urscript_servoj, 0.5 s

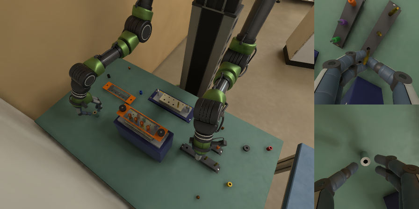R joints 1 28 68 -11 -64 -159, 677 -247 60, -11 4 -99, -93 34 12, 28, tips 0 -23 145, 12 22 146, -12 22 146. L joints 2 11 96 -15 -75 -159, 575 270 90, -10 1 -100, 91 41 -8, 0, tips 0 8 145, 12 -9 147, -12 -5 145. Torso joints 731. Base. Camera 825 255 763, -43 -31 -85, -56 83 -2
servoj([0.0209, 0.4830, 1.1783, -0.1974, -1.1089, -2.7701]) # right
rq_move(198) # right
set_thumb([0.000, -0.023, 0.145]) # right
set_index([0.012, 0.022, 0.146]) # right
set_middle([-0.012, 0.022, 0.146]) # right
servoj([0.0398, 0.2001, 1.6757, -0.2634, -1.3132, -2.7816]) # left
rq_move(255) # left
set_thumb([0.000, 0.008, 0.145]) # left
set_index([0.012, -0.009, 0.147]) # left
set_middle([-0.012, -0.005, 0.145]) # left
set_torso([0.731])
set_base([0.000, 0.000, 0.0000])

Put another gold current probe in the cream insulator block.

servoj([0.0210, 0.4823, 1.1798, -0.1973, -1.1094, -2.7702]) # right
servoj([-0.1173, 0.1176, 1.9603, -0.2890, -1.5228, -2.7980]) # left
set_thumb([0.000, 0.004, 0.143]) # left
set_index([0.012, -0.003, 0.144]) # left
set_middle([-0.012, -0.004, 0.145]) # left
set_base([0.000, 0.000, 0.0002])
